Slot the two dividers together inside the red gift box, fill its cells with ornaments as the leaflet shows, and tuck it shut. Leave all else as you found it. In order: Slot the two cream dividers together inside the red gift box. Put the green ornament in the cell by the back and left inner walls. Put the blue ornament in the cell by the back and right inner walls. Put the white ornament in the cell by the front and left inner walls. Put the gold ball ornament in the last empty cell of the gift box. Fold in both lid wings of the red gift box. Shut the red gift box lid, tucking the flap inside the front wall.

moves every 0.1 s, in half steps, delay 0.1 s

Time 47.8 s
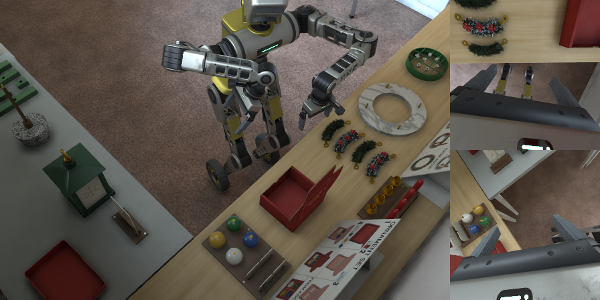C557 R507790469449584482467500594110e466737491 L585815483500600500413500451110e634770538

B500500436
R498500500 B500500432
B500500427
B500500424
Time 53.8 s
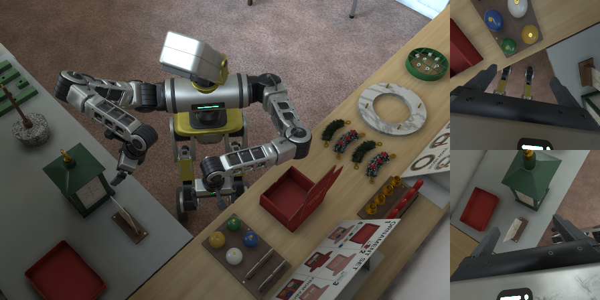C557 R416790422446584505510500600110e388737461 L494815402500600500400500492110e560770431

B500500583
B500500582
B500500579
B500500576
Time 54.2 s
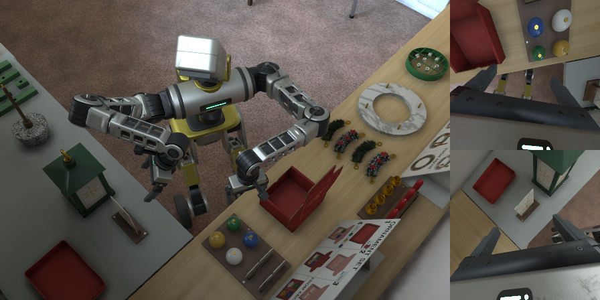C557 R443790406446584490482500598110e403737438 L523815408500600500406500465110e577770451

R500500500 B500500573
B500500569
B500500563
B500500557
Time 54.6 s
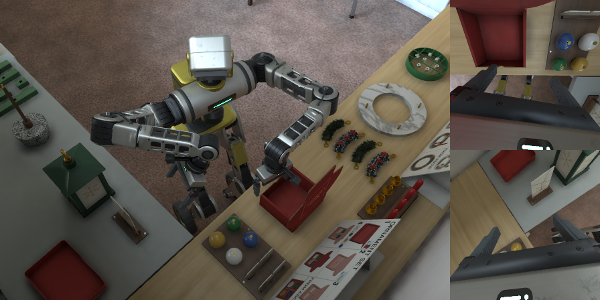C557 R467790399450584479461500592110e421737422 L544815418500600500416500446110e588770472

B500500550
R498500500 B500500543
B500500535
L498500498 B500500526
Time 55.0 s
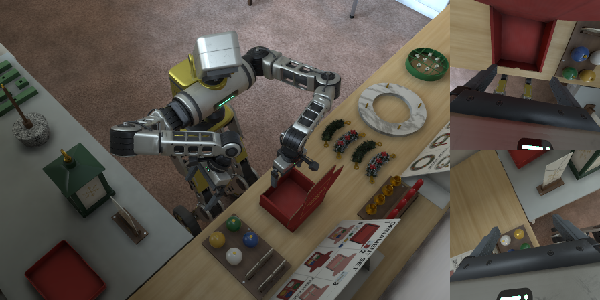C557 R483790397453584472448500586110e435737413 L557815428500600500425500434110e592770488

B500500517
R498500500 L498500498 B500500509
hold
R498500500
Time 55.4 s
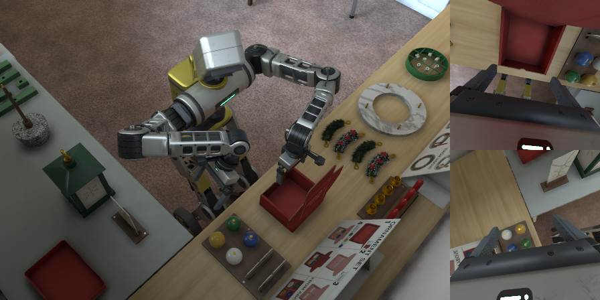C557 R488790397455584470445500583110e441737410 L560815431500600500428500431110e593770494

hold
hold
R504504498502500498460
R522522480507496491460
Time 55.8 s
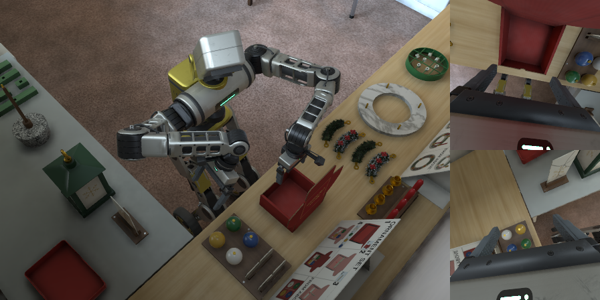C557 R487790397455584470445500583110e440737410 L560815430500600500428500431110e593770494

R545544460515492483460
R565568444520490474500
R575582435523488468500e519546460
R576590433523488468460e520562454
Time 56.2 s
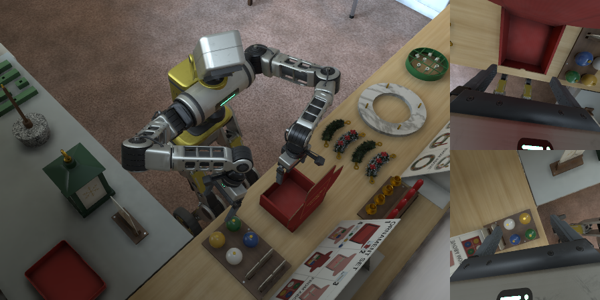C557 R498801388469592479440498580085e443742404 L560815430500600500428500431110e593770494

R577594435521488470466e524574452
R573600437520488472500e526582454
R569598440518490472500
R558586451514492477500
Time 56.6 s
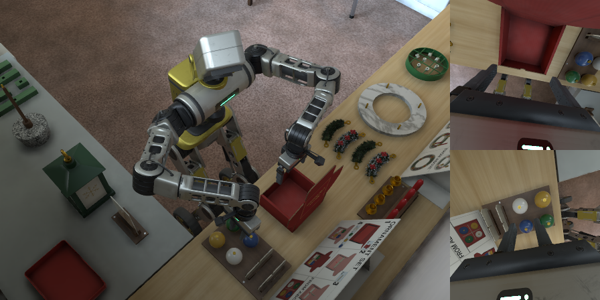C557 R514821375489599493433498574036e449757395 L560815430500600500428500431110e593770494

R545568462511492483500
R526538480505496490500
R509514493
R502500500500500498500
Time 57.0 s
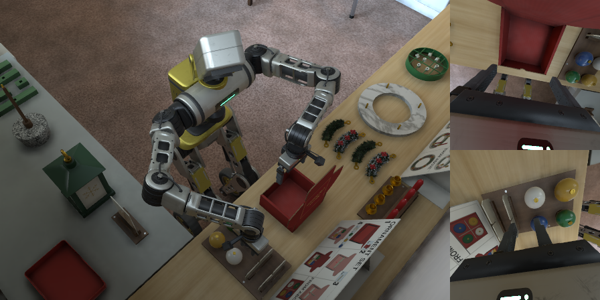C557 R522833368499600500431500572036e454766391 L560815430500600500428500431110e593770494

hold
hold
R512520479500500500497 L496498502497494508460
R522544456 L492498505491486517460
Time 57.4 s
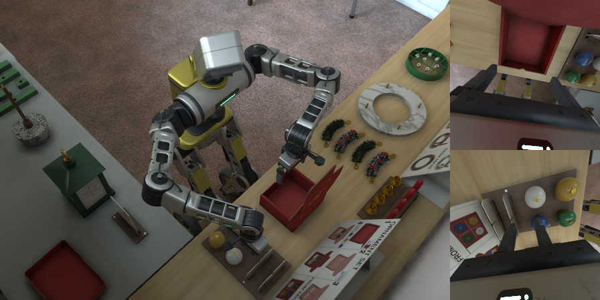C557 R522833368500600500430500572036e454767391 L560815430499600500428499431110e593770494

R526574452 L492498503490482523460
R522588458 L490496503488484525461
R512584473 L488496505488484523500
R503564490 L488496505488482523500
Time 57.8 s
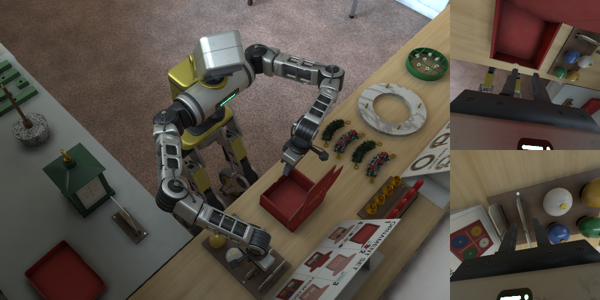C557 R527847359500600501431499572033e464774389 L558815431485599492437484424030e598774499

R500536500 L488496505490482525500
R500512500498500498467 L488496505490482525500
L490494505488482523500
R500494500500500500500 L490494505488482523500
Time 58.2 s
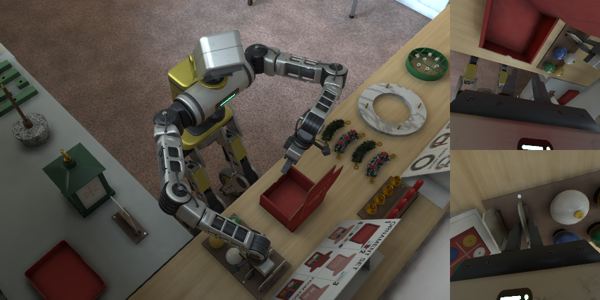C557 R527856358500600500430500572004e466779389 L556814432469593479454466418031e602779506

R500468500 L490494505488482525500
R500436504502498498500e488468503 L492494503488482525500
R498412526505496488500e458456504 L492494503490482523500
R495408557510492479500e430462504 L490494505490484523500
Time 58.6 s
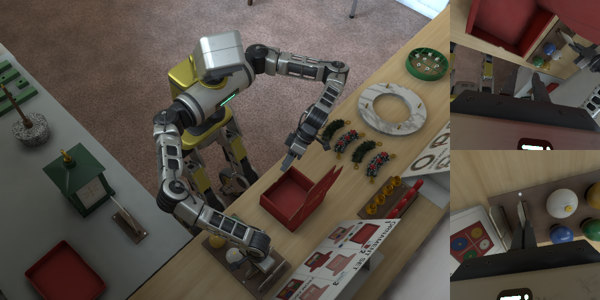C557 R527847359502600501430501571003e464776389 L554812433457583466473452417031e606784515

R491424583515488467500e400480507 L490492505488484523500
R491446603518484458500 L492494503488482525500
R491460609520482454500 L492494503488482525500
R495466603522482454500 L492492505488482523500
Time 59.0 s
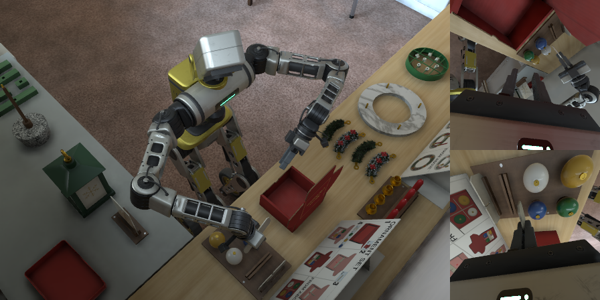C557 R525832377527596512425512565003e445771390 L552811434448571453493442419031e609790522

R504470590522482454500 L494492505488482523500
R509472578522482454500 L494494503490484523500
R516476565522482454500 L494494503490486521500
R519478557522482454500 L494494503490486519500
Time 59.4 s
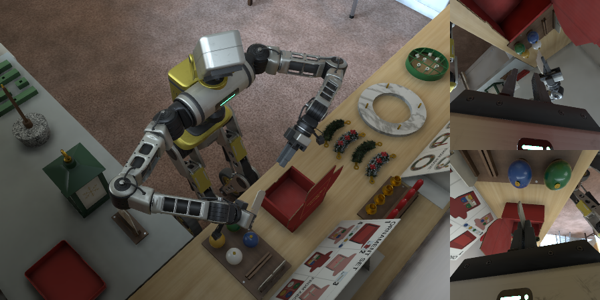C557 R526825396553578532424529558003e428778394 L551809435444558440514435425031e610795531

R522480548522482454500 L496494502490484521500
R524480542520482454500 L494492503490484523500
R525480536520484452500 L494492503490484523500e501508532
R527482534520484452500 L492492501490482523500e501508530
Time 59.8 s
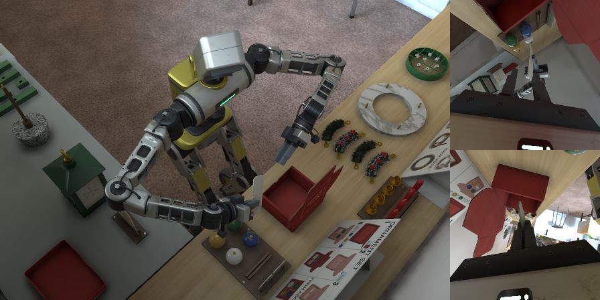C557 R531821406570551550429545554003e423785396 L549808435444544430532433433031e610799537

R527482532520482454500 L490492497488482523500e498512520
R527482532520482454500 L483494491488484523500
R529482534520484454500e533534487 L470496479493488517500
R531482535518486458500 L459496467497494508500
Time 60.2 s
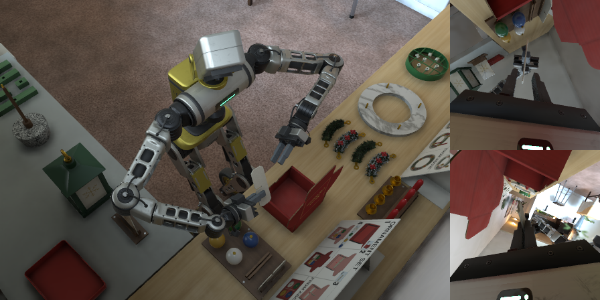C557 R536817413574517565440559554003e426791394 L547806434447528420551435444031e609801541

R538490539510490473500 L463498467498498504500
R540496541503496490500 L478500476
R527498528 L489500489
hold
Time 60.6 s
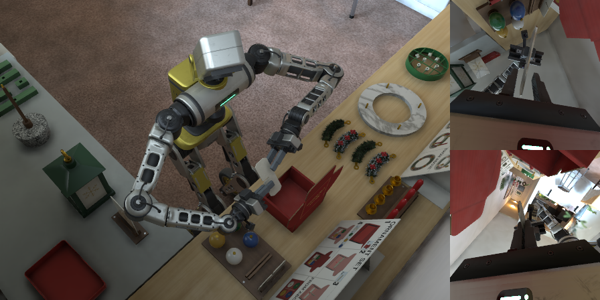C557 R544815421571500570446564555003e435797392 L540806428448526419554436445031e608805532

R500500500 L500500500
hold
L502500500500500500470
hold
